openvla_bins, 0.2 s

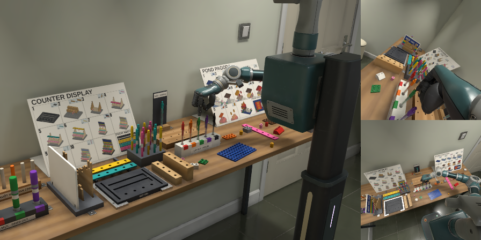R 82 -29 1755, -30 94 14, -83 -19 -52, 0, tips 21 45 80, 17 48 125, 6 44 74, -10 40 66, -22 39 60. Base. Camera 785, 4 -93 -37

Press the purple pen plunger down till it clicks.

140 123 136 128 128 128 0 128 128 128 128 128 128 128 128 128 128 128 128 128 128 128 128 128 128
